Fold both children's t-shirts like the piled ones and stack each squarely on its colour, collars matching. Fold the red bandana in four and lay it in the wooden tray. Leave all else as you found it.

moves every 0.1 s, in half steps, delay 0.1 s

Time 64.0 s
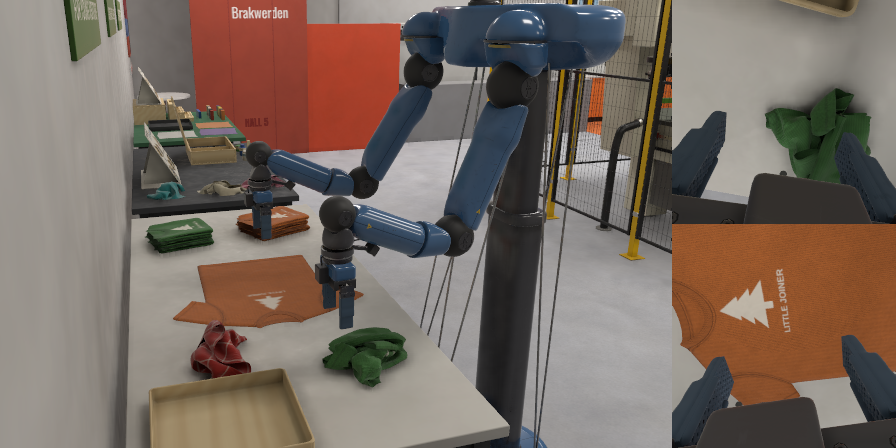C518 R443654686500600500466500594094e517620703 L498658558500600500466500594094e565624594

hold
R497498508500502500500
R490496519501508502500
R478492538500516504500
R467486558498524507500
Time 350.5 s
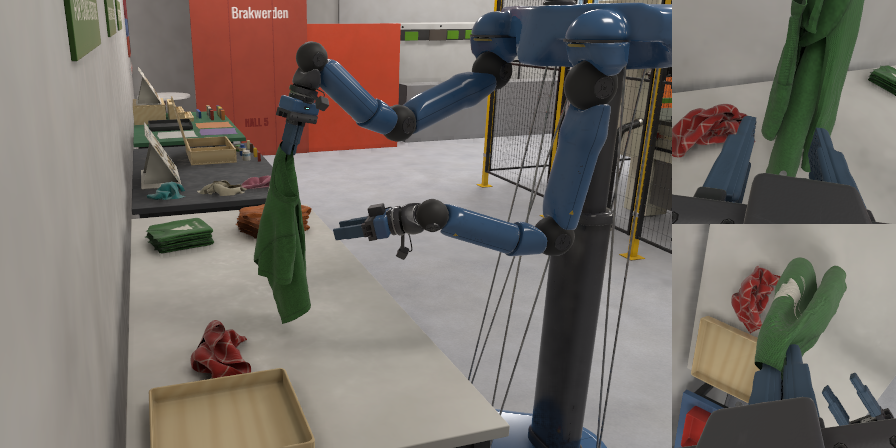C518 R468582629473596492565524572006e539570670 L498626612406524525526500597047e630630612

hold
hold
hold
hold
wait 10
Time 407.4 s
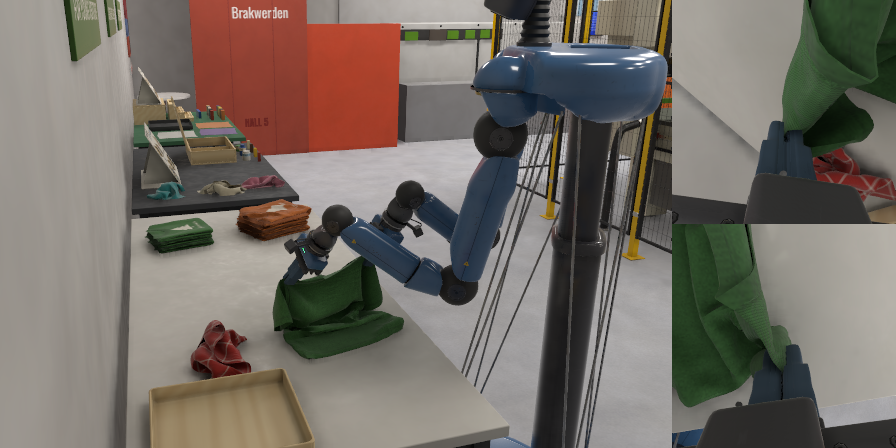C518 R517663651453587515460463584006e603652680 L466663621446579529534552422003e568652590

B528474500
B531471500
B530471500
B526476500
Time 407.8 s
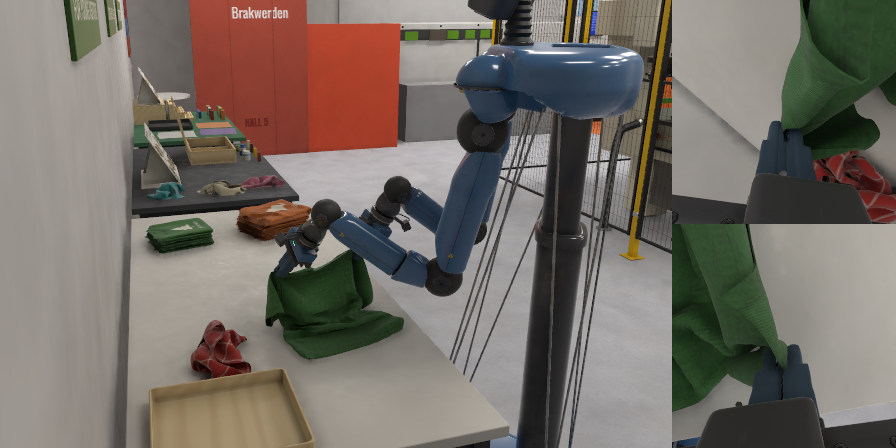C518 R509663665453587515460464584006e595652694 L458664636446579529534552422003e560652604

B519482500
B510490500
hold
hold
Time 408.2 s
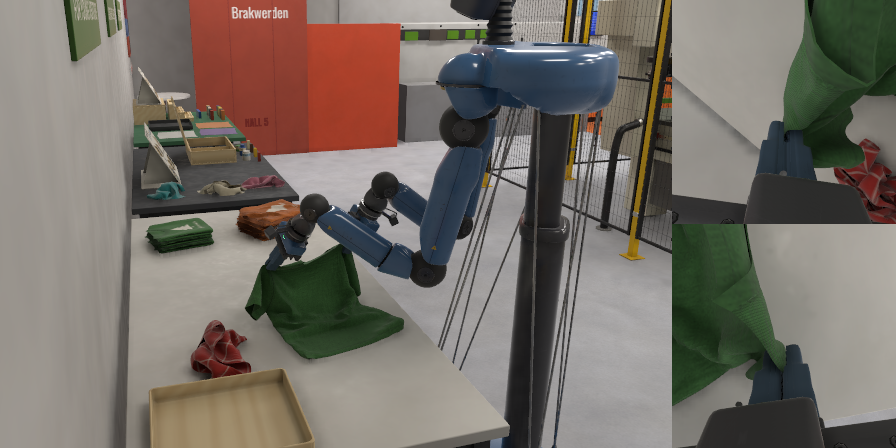C518 R503664676453587515459464584006e590652704 L452664647446579529534552421003e555652615

hold
hold
hold
hold
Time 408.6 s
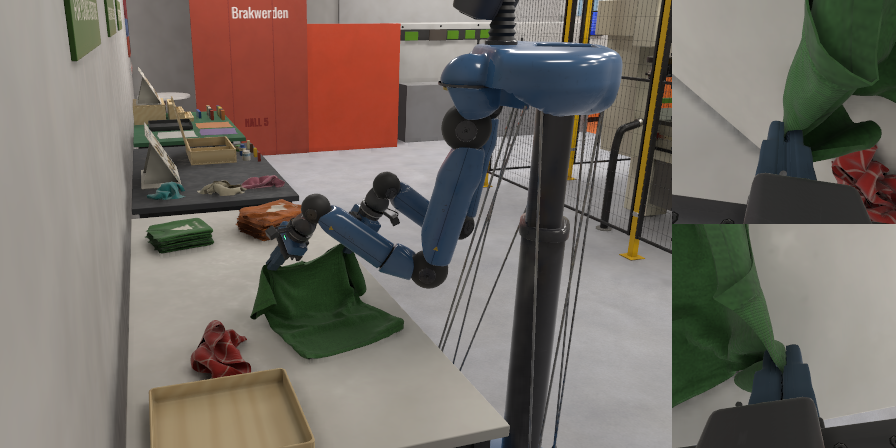C518 R504663675453587515460463584006e590652704 L453663645446579529534552422003e555652614

hold
hold
hold
hold
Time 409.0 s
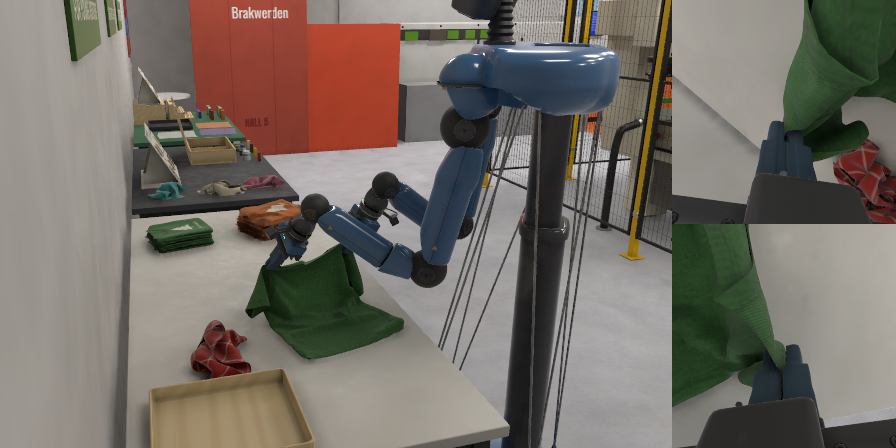C518 R504663676453587515460464584006e590652704 L452664646446579529534552422003e555652614

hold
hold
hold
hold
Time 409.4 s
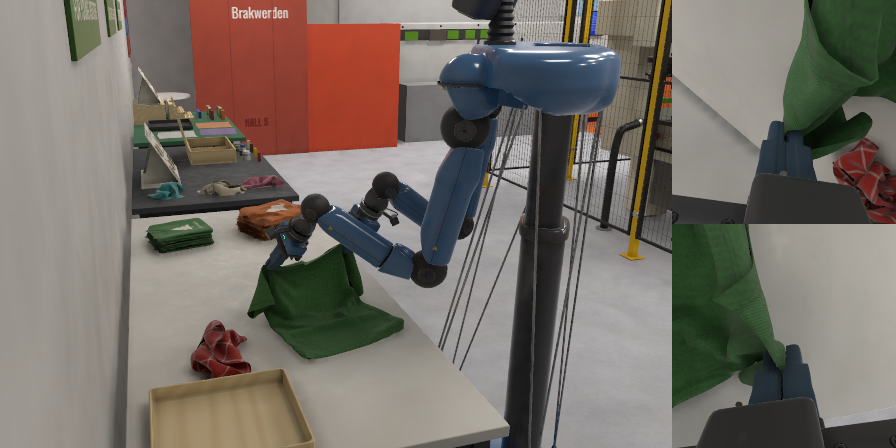C518 R504663676453587515460464584006e590652704 L452664646446579529534552422003e555652614

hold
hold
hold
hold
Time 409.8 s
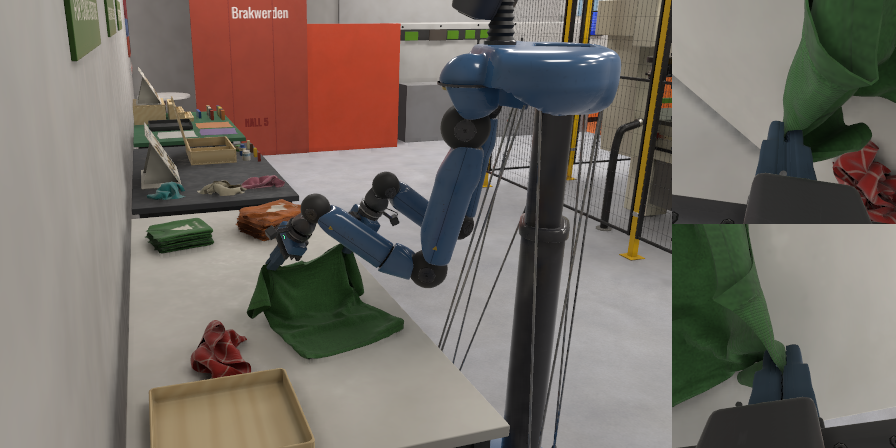C518 R504663675453587515460463584006e590652704 L453664646446579529534552422003e555652614

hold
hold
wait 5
R499500503502500499500 L499500503499500498500
R496500506505502496500 L496500506500500496500
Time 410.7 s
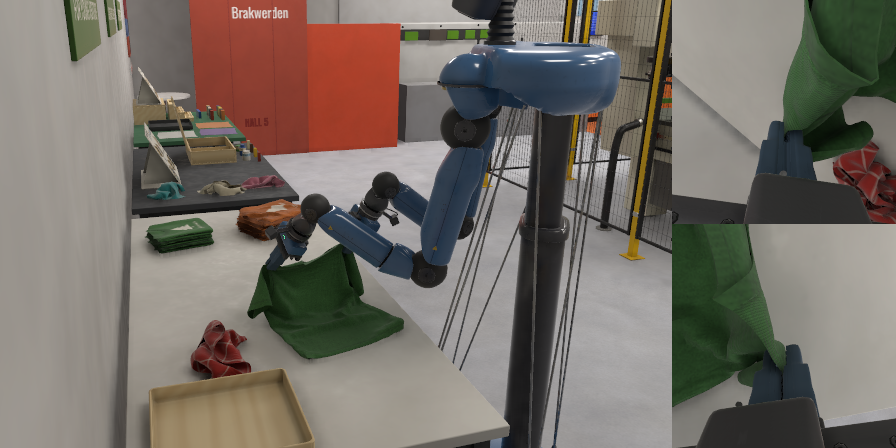C518 R504663676453587515460464584006e590652704 L452664646446579529534552422003e555652614

R491502510508504493500 L492502512502502493500
R489506515512504491500 L489504517501502491500
R488508518513504491500 L486506520500502489500
R486508520515504488500 L486508520500502489500
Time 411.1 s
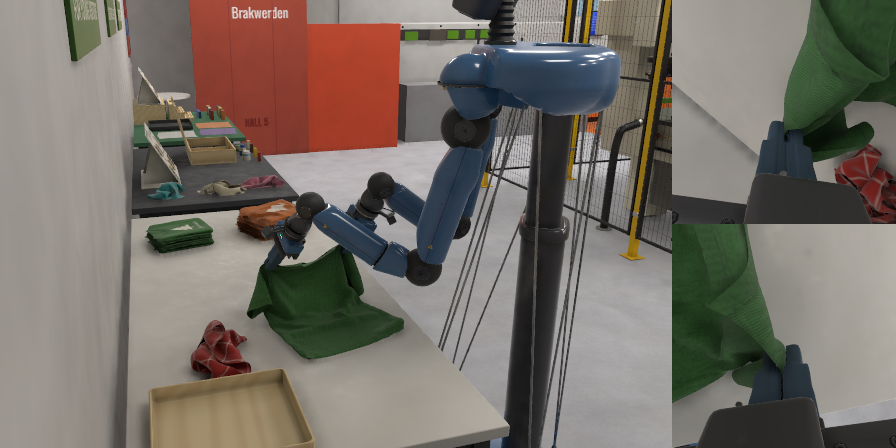C518 R502664678457588521459460582006e586652702 L451664648450581530536551422003e551651616

R487508522515504488500 L489510521500502489500
R487510522515504490500 L487510522500502489500
R487512522515504490500 L487512522499502487500
R487514522513504489500 L487514522501502487500
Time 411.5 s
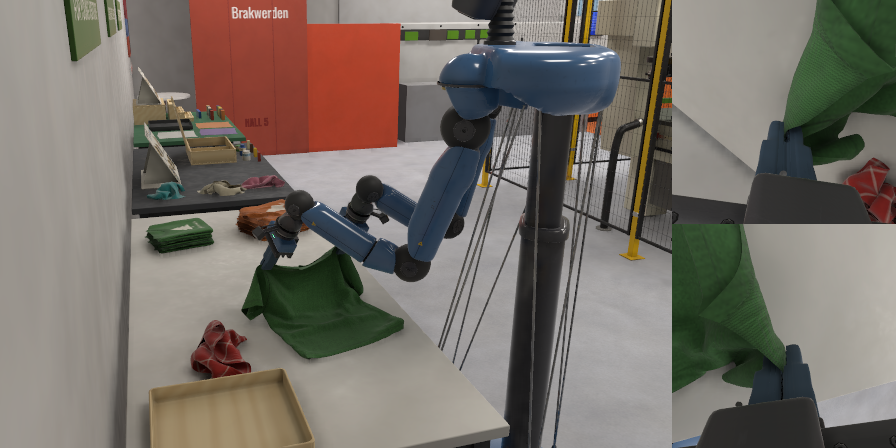C518 R499666682466588532458455579006e581650700 L448666653457585530539547421003e544649618

R488514524513504489500 L487514522502502489500
R488514524513504489500 L488514524500502489500
R487516522505504490500 L488516524496500491500
R487520522495502491500 L487518522493500492500
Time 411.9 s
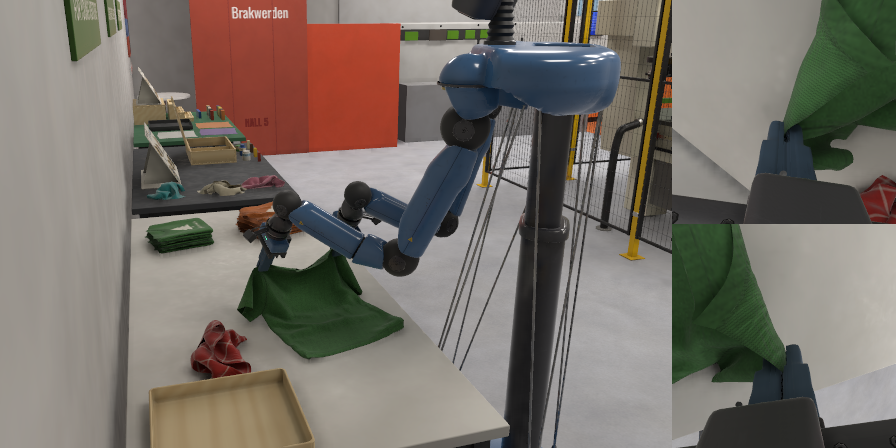C518 R496670687474587542457451576006e576648698 L445670658466589531542544421003e537647620

R487524522489500494500 L488524524490500491500
R486528525488500492500 L487526527488500492500
R486530525490500491500 L486528525488500492500
R486530525490500491500 L486530525490500491500
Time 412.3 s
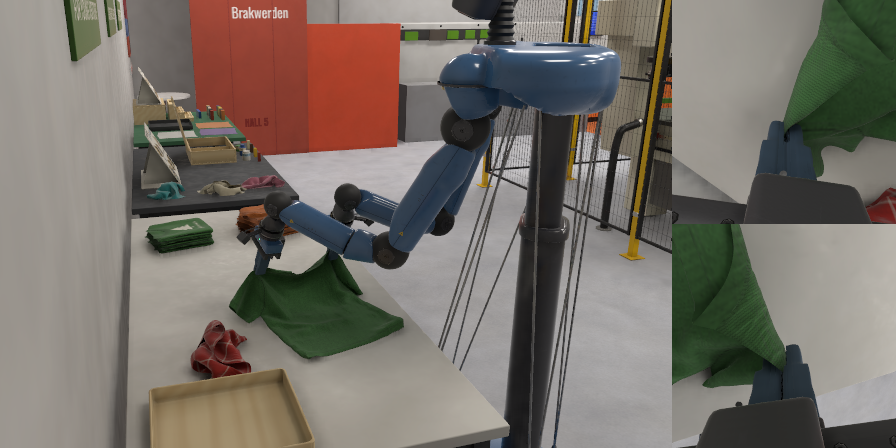C518 R493675693481591537454458579006e574648701 L442675663472593525545535418003e531643625

R486532525488500492500 L486532525490500491500
R486532525488502492500 L487532522491500493500
R488530524488502492500 L490530523491500493500
R490528523488500492500 L489530521491498493500
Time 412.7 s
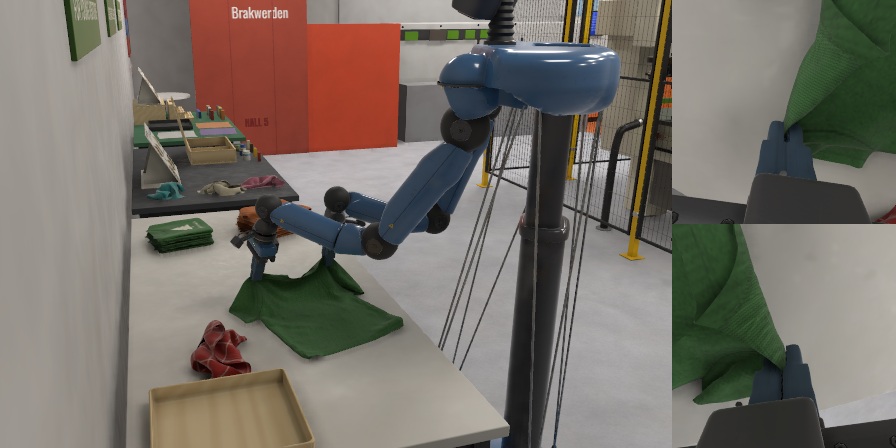C518 R490682698488595529452468582006e571647703 L439682669479596518547526416003e525639629

R489528521486500492500 L489528521490498495500
R490528519485500495500 L490526519489500498500
R490528519485500495500 L490524519489500498500
R490526519485500495500 L490526519489500498500
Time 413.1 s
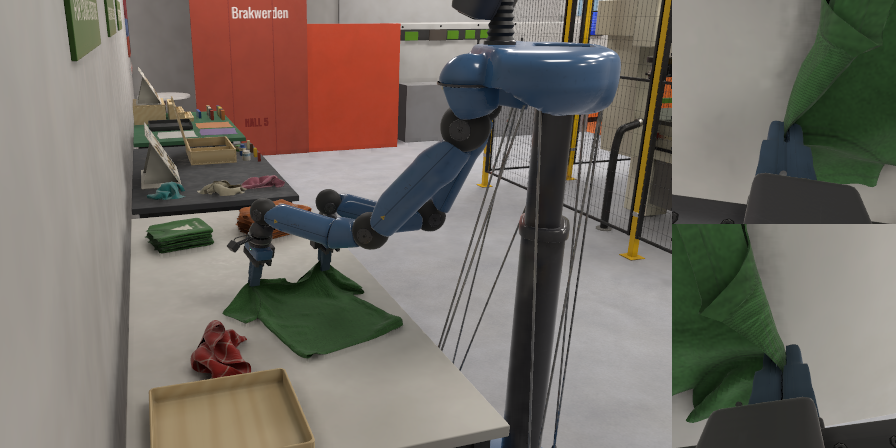C518 R487689703493598520451479585006e568646707 L436689673483598510548517414003e519633635

R489526517485500495500 L489526517489498500500
R491526516485500495500 L489526517489498500500
R491524514486500497500 L491524516489500500500
R492522514486500497500 L492522514491500499500
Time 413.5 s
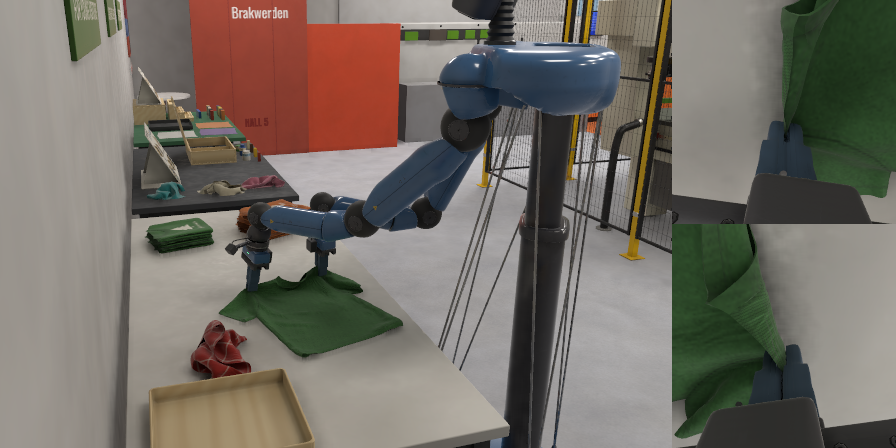C518 R485695707497600509450491586006e566645710 L434695677484599501549509413003e514627641

R495518510489500498500 L495516510493500498500
R498510507493500498500 L498508507496500500500
R499504503
hold
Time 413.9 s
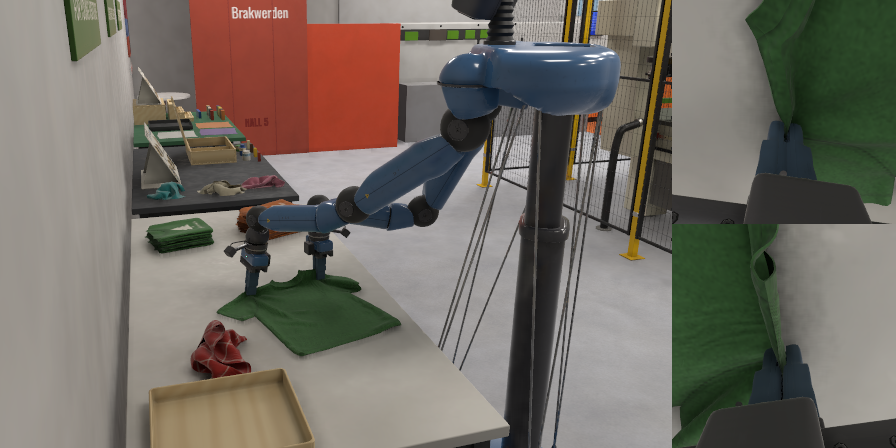C518 R484699709500600500450499587006e564645712 L433699680485599496549504413003e509619645

L499500498
hold
hold
L501498502
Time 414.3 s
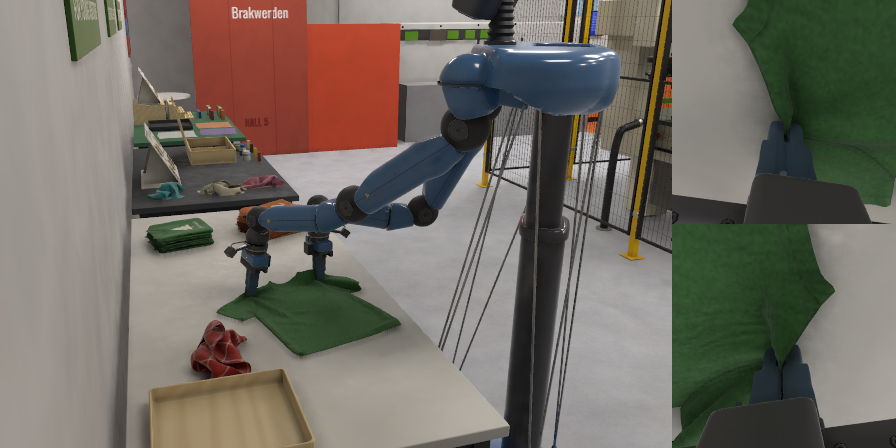C518 R484699709499600500450500587006e564645712 L433699679485599496549504413003e509619645

hold
hold
hold
hold
hold
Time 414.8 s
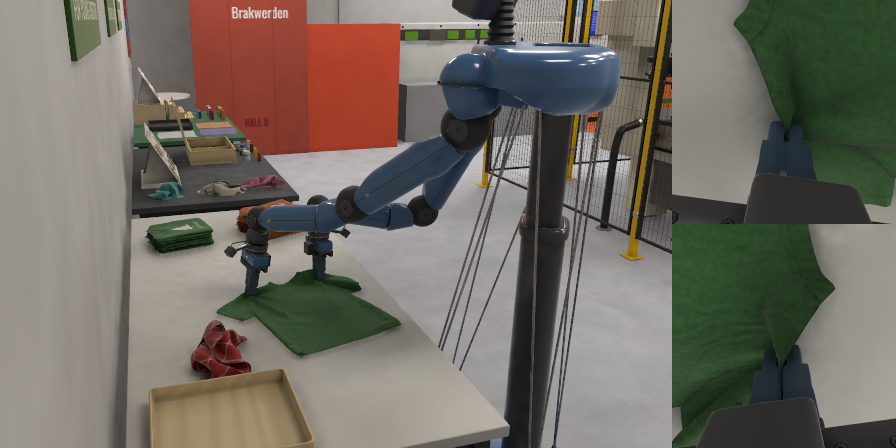C518 R484699709499600500450500587006e564645712 L433699680485599496549504413003e509619645

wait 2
R501500502500500500506 L498500501
R500500504499500498510 L497500503501500502508
R497502508499500498505 L496500506503500503500
R495502508500498500509 L497504510504500505517
R495500510 L494502511504500505500
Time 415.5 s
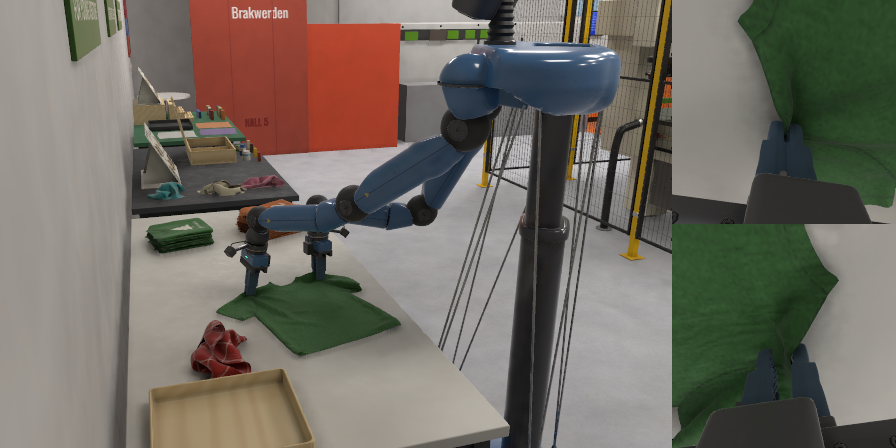C518 R483699710500600500450500587016e563644712 L432699680484599497549505413005e509619645

R494500513500500500517 L494500511504500505509
R494500513 L492500514505500507500
R494500513500500500510 L494502513505500507508
R492500514 L492500514505500507500
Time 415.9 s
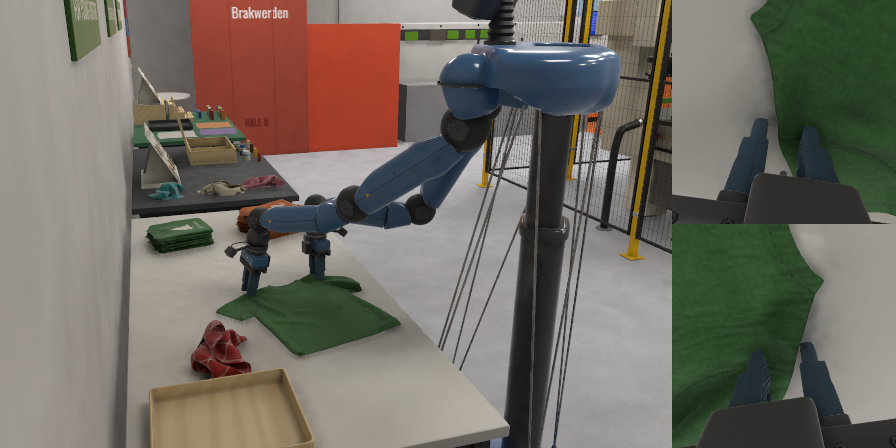C518 R482700713500600500450500587028e562643713 L431700683480598500549510413028e510619646

R492500514500500500503 L492498514505500507503
R491498514503500501500 L491498516507500506500
R490498519503500501504 L492498518507502508504
R490496519503500501500 L490496519508502510500
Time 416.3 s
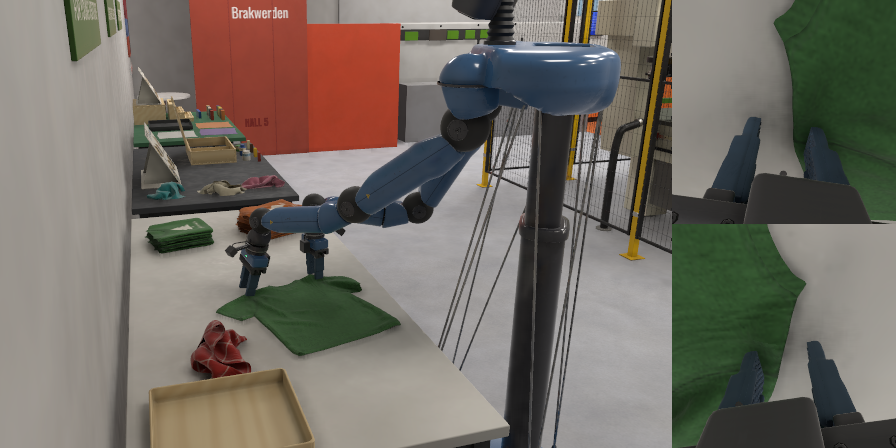C518 R480700716500600501450499586039e560643714 L429700686475597504549516414039e510620646

R491494516503500503500 L493496516507500508500
R495490508504500505500 L495492508507500506500
R499486503504500505500 L495486504507500506500
R500474500505500507500 L498474501504500505500
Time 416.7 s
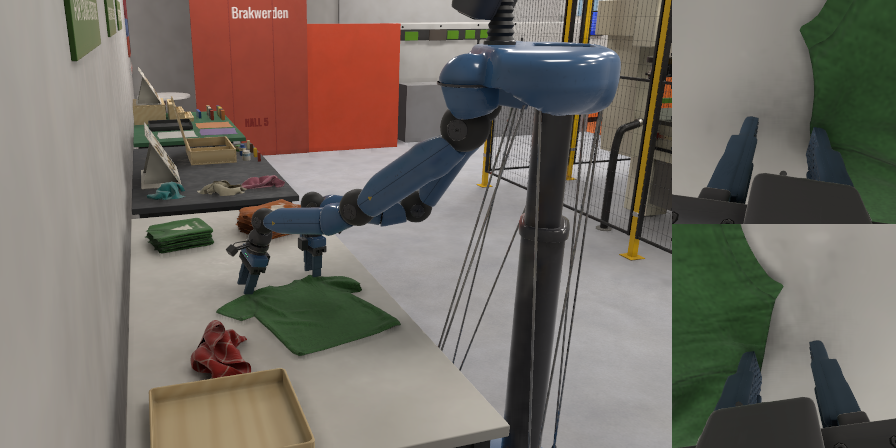C518 R478699719498600503450497586043e559642715 L427699690469595509547523415043e512622646

R501462497505500507500 L501462497504502505500
R503454497505500507500 L499452498504502505500
R504450499504500509500 L499452498503500503500
R503454501504500509500 L501454497503500503500
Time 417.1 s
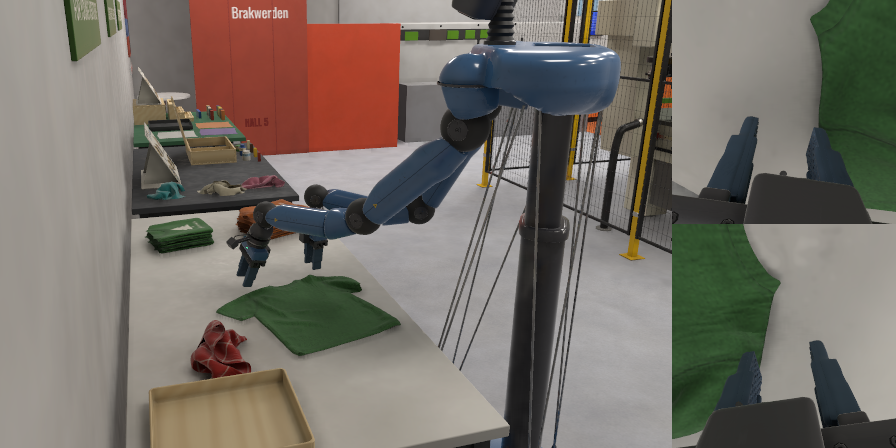C518 R478691719493600506450491586043e562643714 L427691689466593512545528415043e516627643

R503460501505498507500 L501458497503498503500
R505466502504492505500 L502466495504492500500
R506472504506486504500 L505472492506486500500
R508474505506482504500 L511474489506484500500
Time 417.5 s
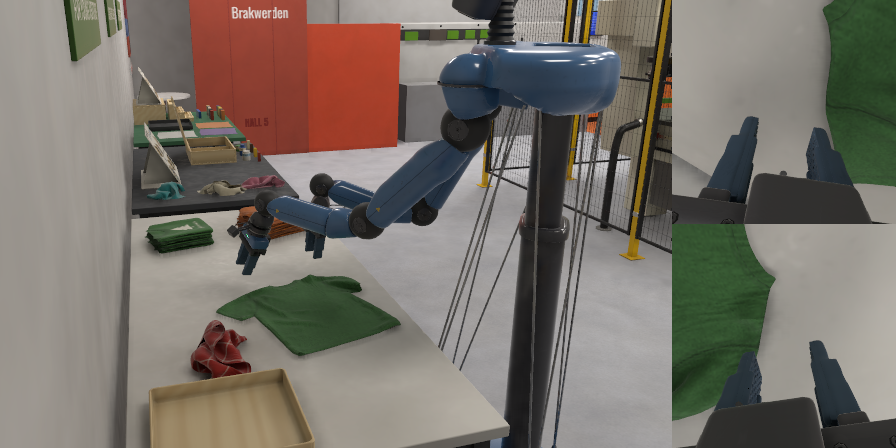C518 R479682719487599509448485584043e564645714 L427682689464592514547531417043e518630641

R511474506507480506500 L518474485506482500500
R514474509507482506500 L523474481507482497500
R517474511506482504500 L527474477507482497500
R520476512506482504500 L531474475506482500500
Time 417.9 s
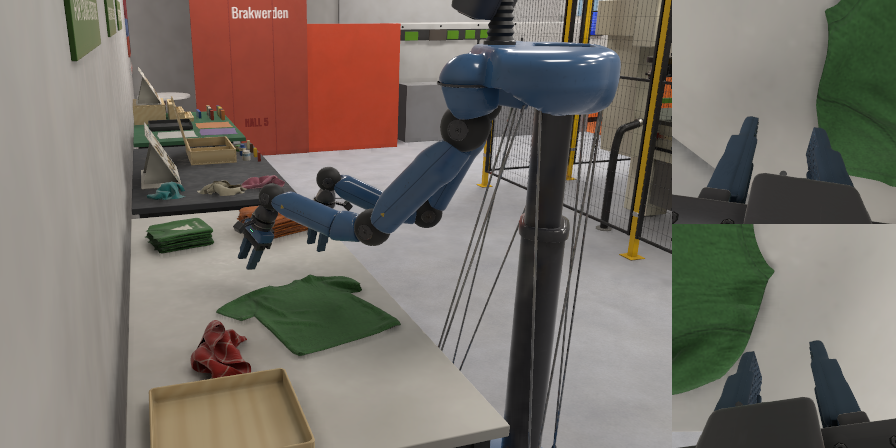C518 R481676721481598511438479576043e568646714 L431676685463592514557535426043e522634639

R520476514506482504500 L536478471506482500500
R523476515506482504500 L539478468507482497500
R525478516506482504500 L544478464507482497500
R528478517507480506500 L549480462506482498500
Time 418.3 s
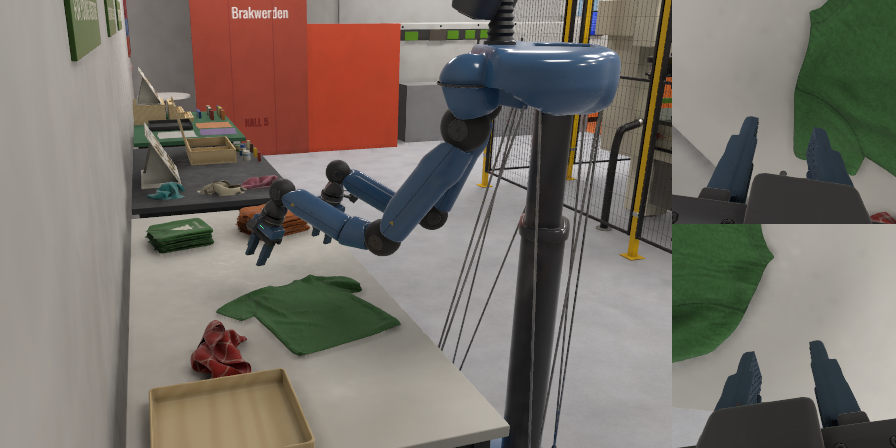C518 R486671724476596512429474565043e572648714 L438671679462591514567538437043e529640634

R531480518507480506500 L553482458506484498500
R531482520506482504500 L556482457506484498500
R534482521506482504500 L561482453506482498500
R537484522508482503500 L564484450506482498500
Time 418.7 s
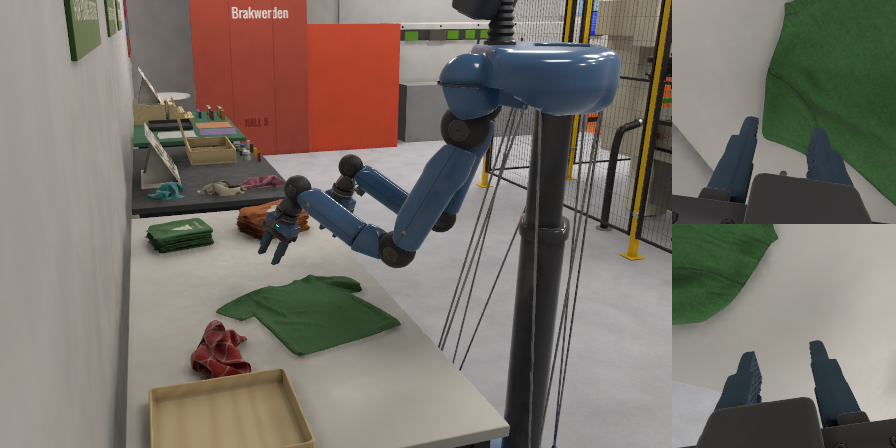C518 R492667728470595513421468553043e579650715 L450667670461591514575540448043e538646628

R537486524508482505500 L566488449506482498500
R538488526507482506500 L571488445507482497500
R541488527506482504500 L575490443507482497500
R541490527506482504500 L575492443506484498500
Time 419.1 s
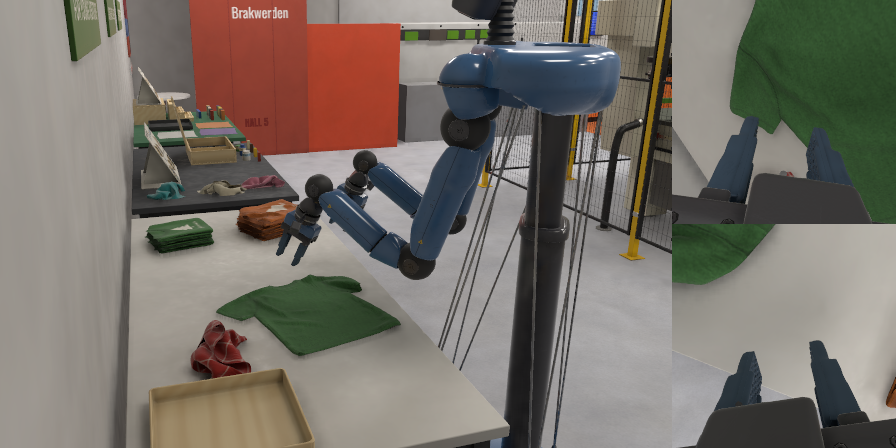C518 R500663733465593513416462539043e588652716 L465663659460591513582542461043e550651621

R540492525506484504500 L569494445504484499500
R529496519503488503500 L553496458504488499500
R518498512503492501500 L533500474502492499500
R509500507 L515502488
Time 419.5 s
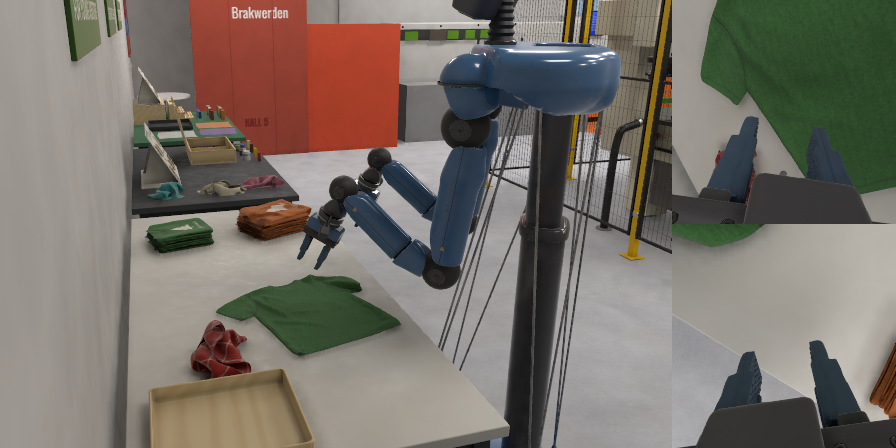C518 R508662738460591512413458528043e595654716 L479662648459590512586543472043e564654614

hold
R498500501
hold
hold
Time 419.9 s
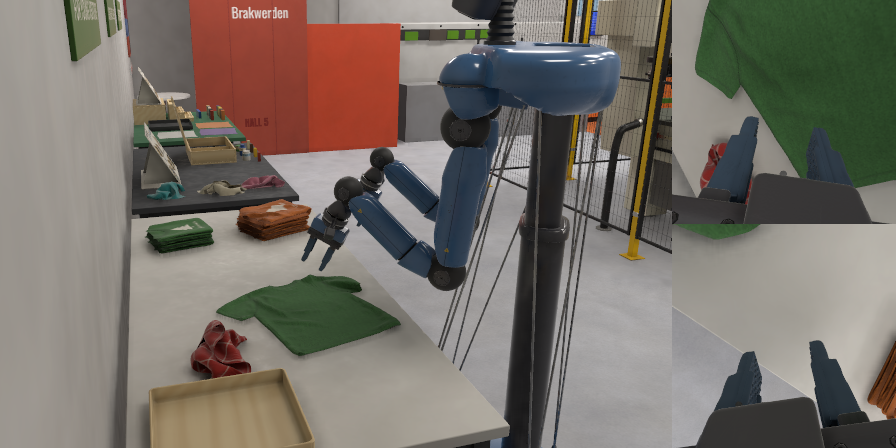C518 R509662739460591512413458526043e597654716 L481662646459590512587543474043e566654613

B501497506
B503493516
B505488527
L499500503 B506484536
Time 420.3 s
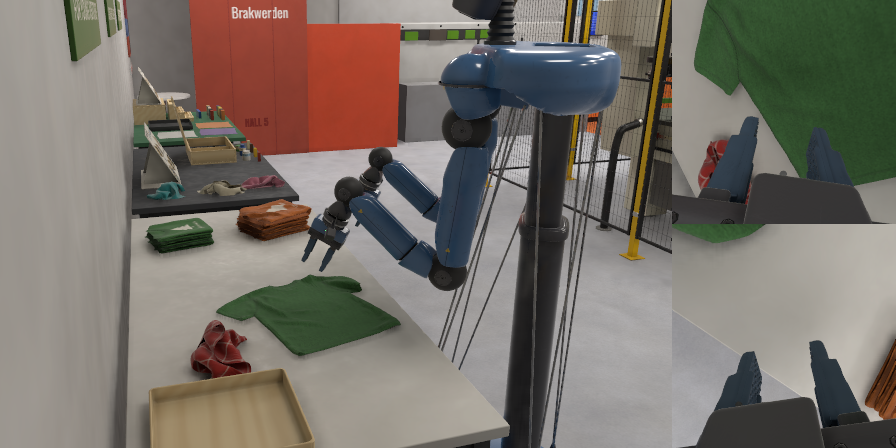C518 R508661738460591511412458524043e595654717 L482662644459590511587543476043e567654614

B508480546
B510477556
B512473563
B513471569
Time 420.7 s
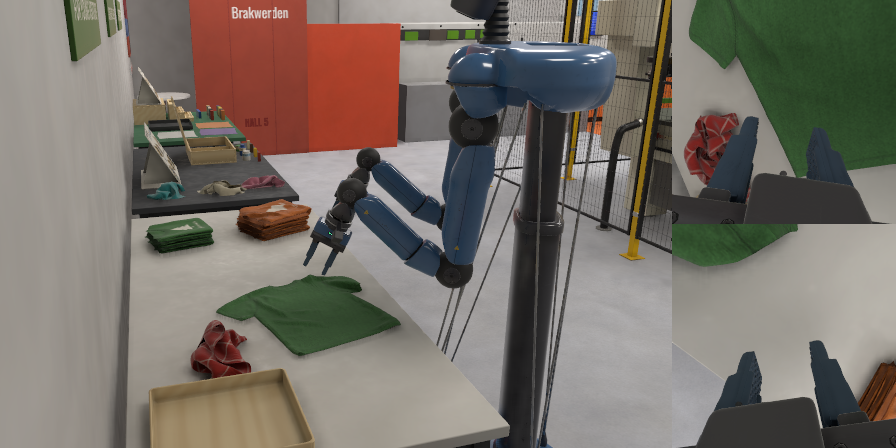C518 R496662733459591506410458512043e586654724 L483662637458590505590543488043e572654618

B514469574
B514468577
B515467578
B515468577
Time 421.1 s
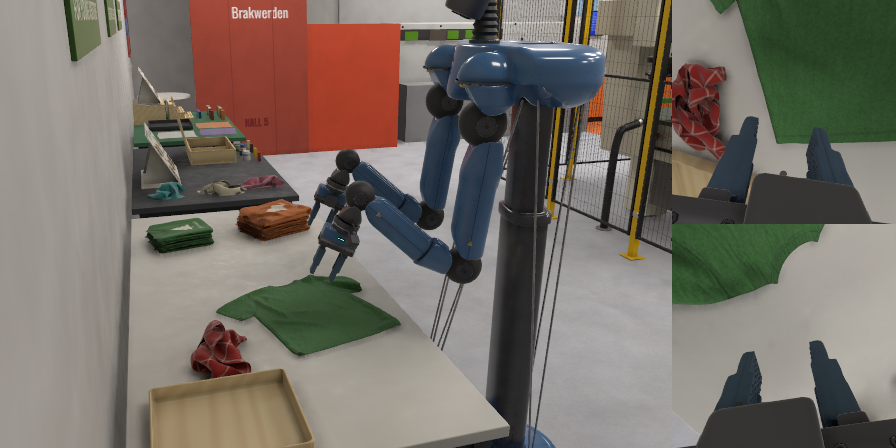C518 R480662721459591496409458492043e569654732 L488662624458591496590543508043e579654626

B514469576
B513470572
B512472567
B511475560
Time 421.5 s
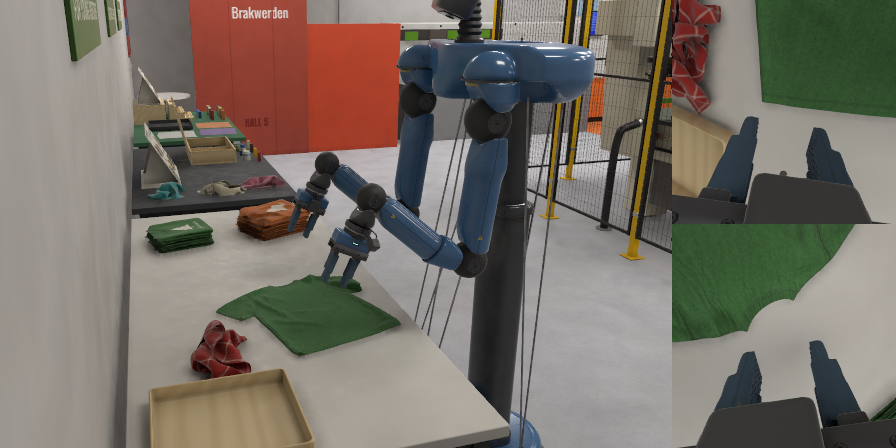C518 R466662705461591487414458471043e550654736 L496662613460591486586542528043e584654635

B510478553
B508481543
B505486533
B503490523
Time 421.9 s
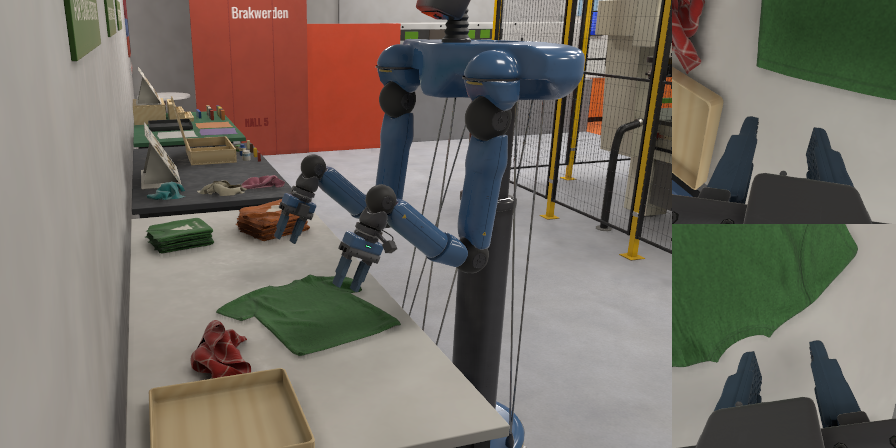C518 R458662692463591481420458458043e537654736 L503662606463591480580542542043e587654642

B502495512
hold
hold
hold
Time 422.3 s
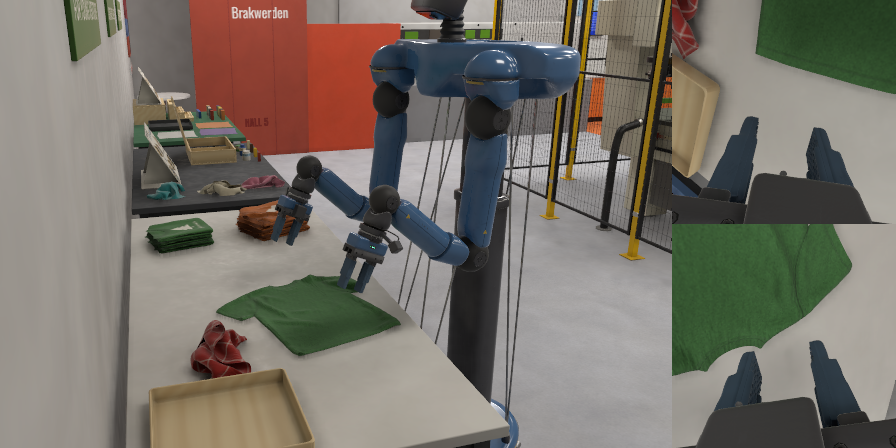C518 R457662688464591479421458454043e533654736 L506662604464591478578543545043e587654644

hold
hold
R492502490501498497500 L492502501501500497500
R483506479504494494500 L481508501504500494500
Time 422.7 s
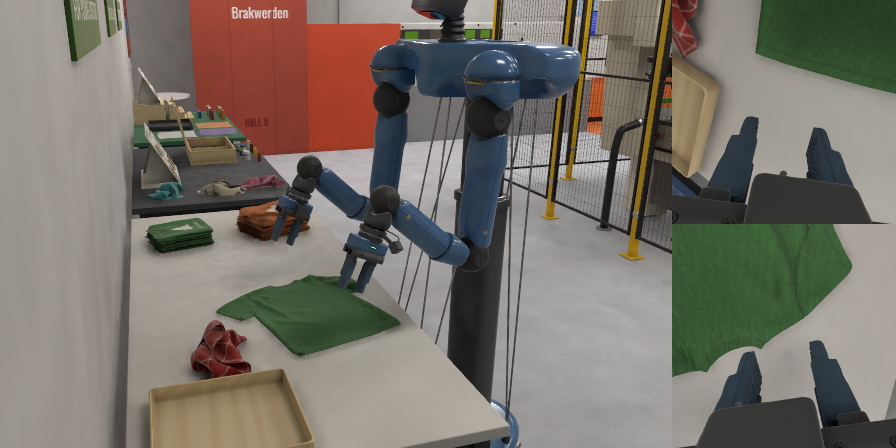C518 R457662688464591479421458454043e533654736 L506662604464591478578542545043e587654644

R468512461507488491500 L464518501506500489500
R453518445510486487497 L451526500509500484497
R448526438512484487500 L446532499511500483500
R449532440511482485500 L446534499512500482500
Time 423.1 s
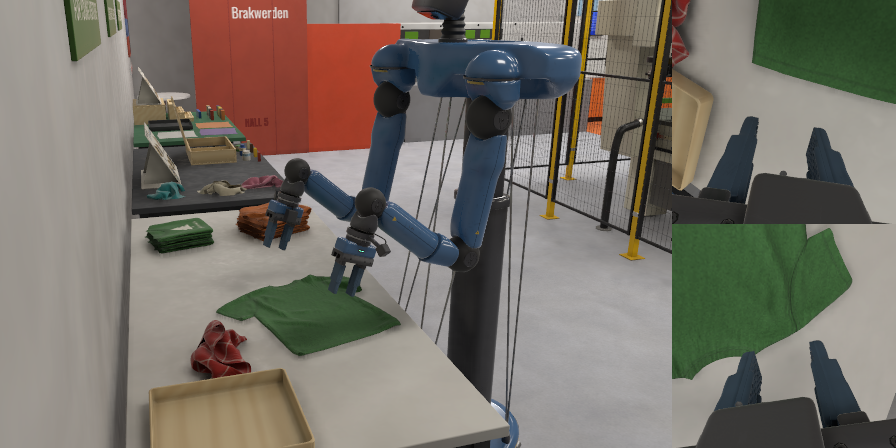C518 R450664680472594482423466446043e523652729 L499666605471594482581534547043e578653641

R452534443511482485500 L452536497512502482500
R453534445510482487500 L455536496511502483500
R456538448510480487500 L458540492511500483500
R455542451511480485497 L460542490511500483497
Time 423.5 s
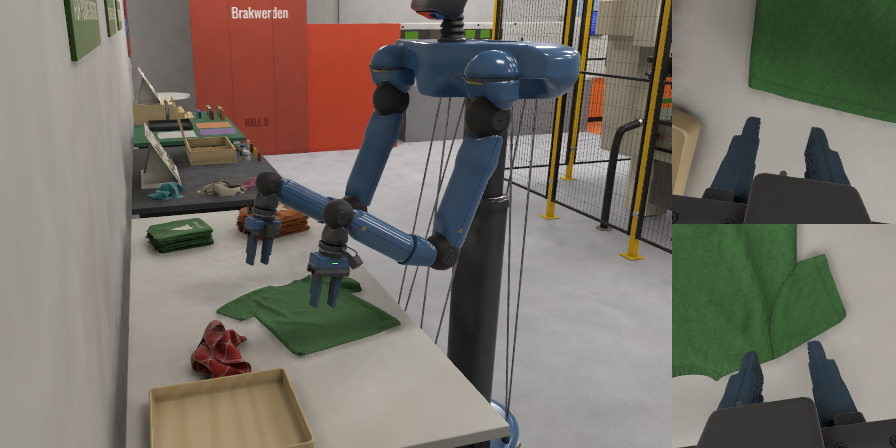C518 R439672667485598488428480434040e508645718 L487674604484598491585518549040e565649636

R456548453514480486500 L463544488509500484500
R457552456515480488500 L465546488509500484500
R464552462515480490500 L470544490508500486500
R469550469513480491500 L477542490506500489500
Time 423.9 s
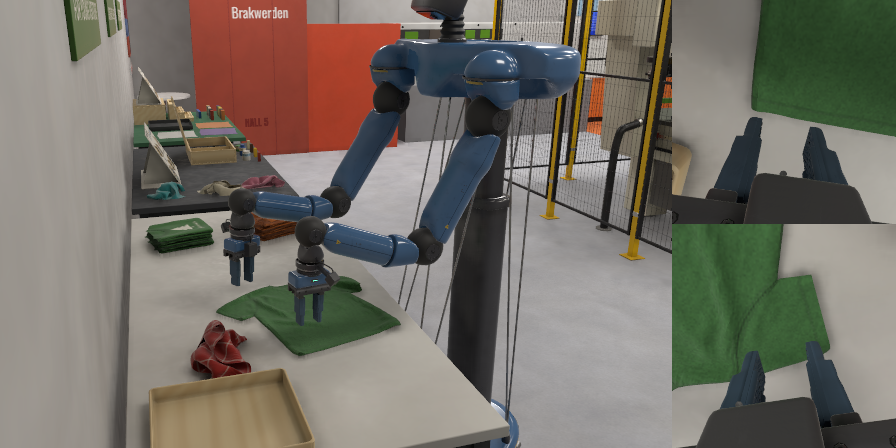C518 R430682657497600497438496422037e495634707 L479684601498600499587502550037e553643631

R476542477510484492500 L484534491505500492500
R483530485507488495500 L487524494504500494500
R491518493 L492514497503500497500
R497506497
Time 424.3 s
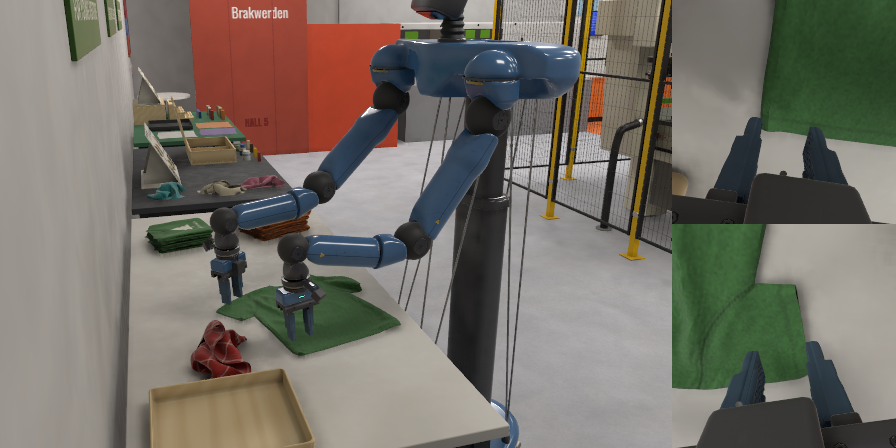C518 R424692652504600506448507415037e484620697 L475692599506600503587494550037e546638628

hold
R500498500500500500500
hold
R500498500
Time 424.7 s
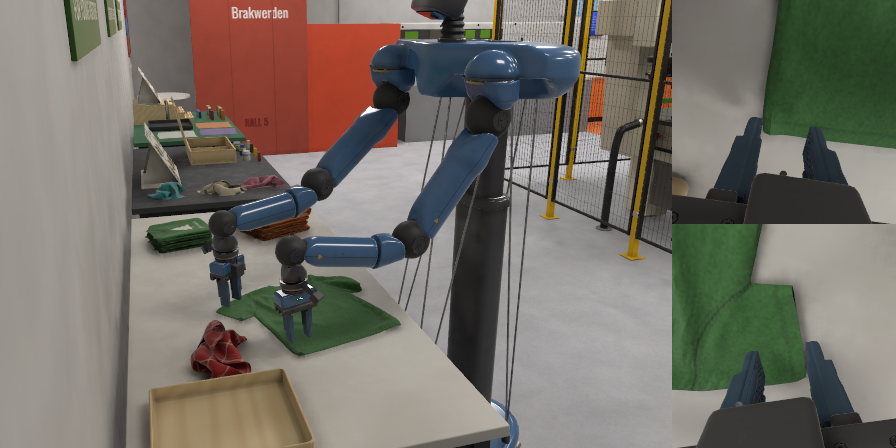C518 R424693651504600506448507415037e483619696 L474692599506600504587493550037e545638627

hold
hold
R500506500 L500506500
R503518501 L500518500
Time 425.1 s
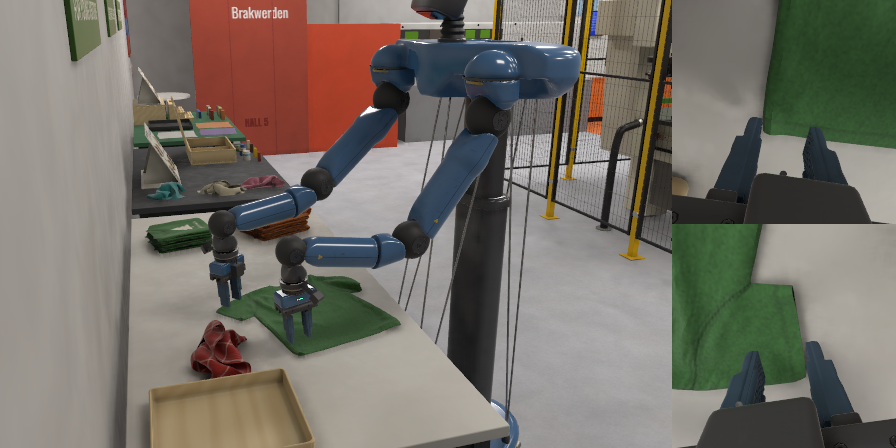C518 R424693651504600506448507415037e483619696 L474693599506600504587493550037e545638627

R503526501 L500526500
R502528499 L499526498
R500526500 L499526498
R500524500 L499526498
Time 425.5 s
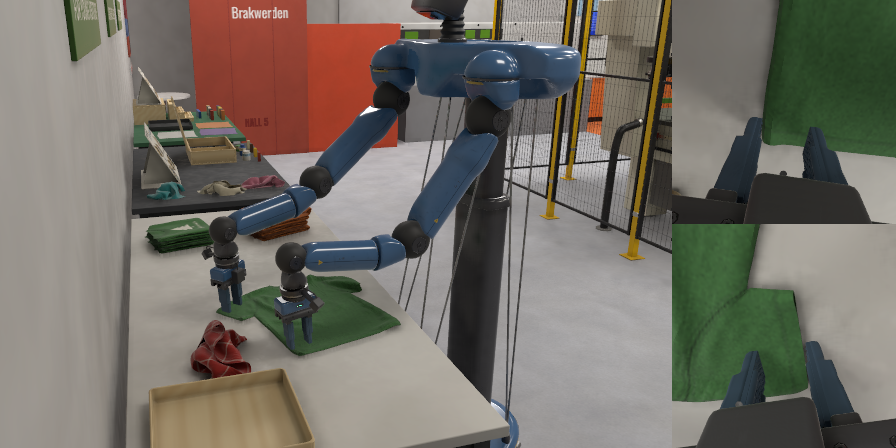C518 R424698651504600506448507415037e482617695 L474698599506600504587493550037e545638627

R501518502 L500518500
L500508500
hold
L501498502497500499497
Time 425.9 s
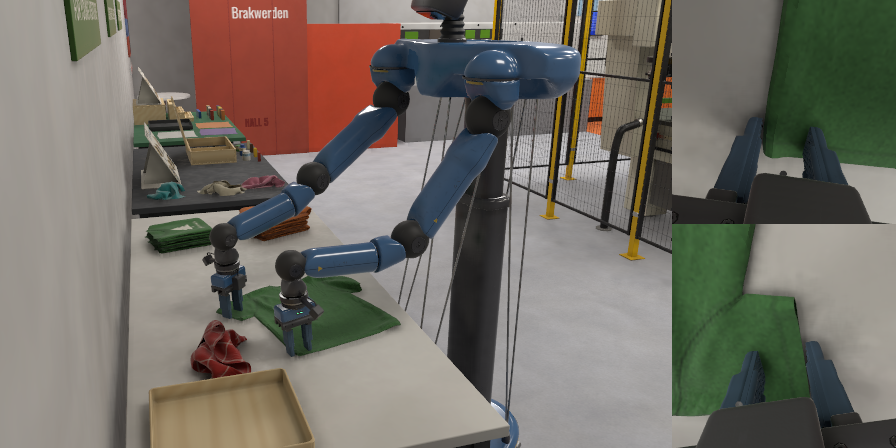C518 R424702652504600506448507415037e481614694 L474702599506600504587493550037e544637627

L501498502497500499509
L500500500500500500500
hold
R502502499 L500500500
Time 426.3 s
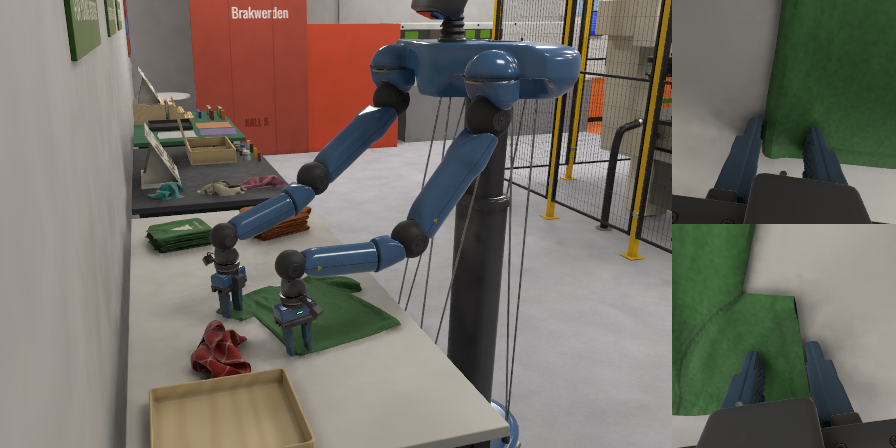C518 R424702652504600506448507415037e481614694 L474702599506600503587493550036e544637627

R502504499 L501502502
R500506500 L503504501
R500506500 L502506499
R501506502 L500506500
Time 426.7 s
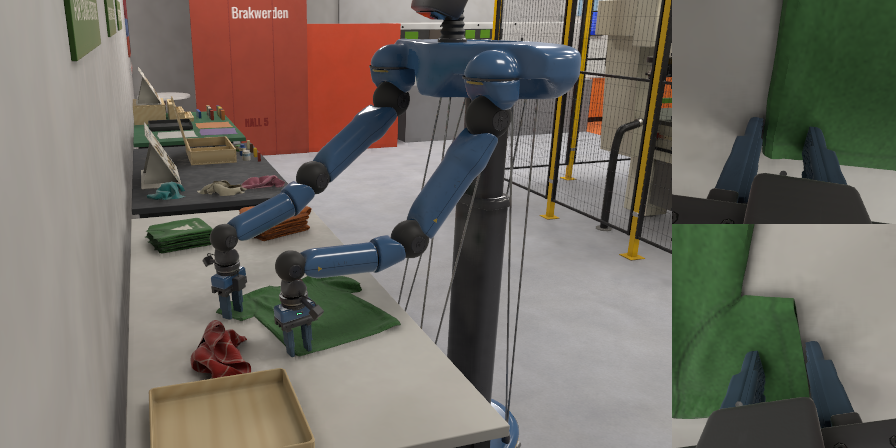C518 R424703651504600506448507415037e480613694 L474702599506600503587493550036e544637627

R501506502501500502497 L500508500
hold
R500506500502500499493 L500508500502500499494
R501508502 L503506501
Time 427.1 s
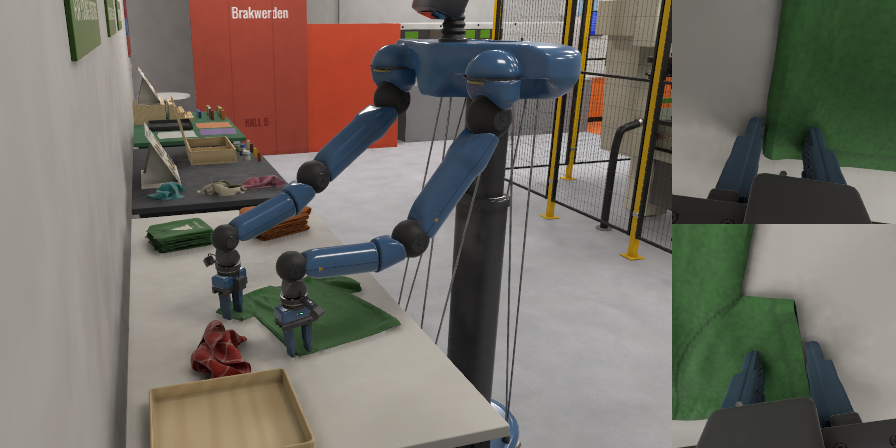C518 R424703651503600506448506415037e480613694 L474702599506600503587494550036e544637627

R502508506499500498490 L505506502499500498490
R505508509500500500493 L506506504499500498490
R506506510502500499490 L508506503501500497490
R505506509 L508506503
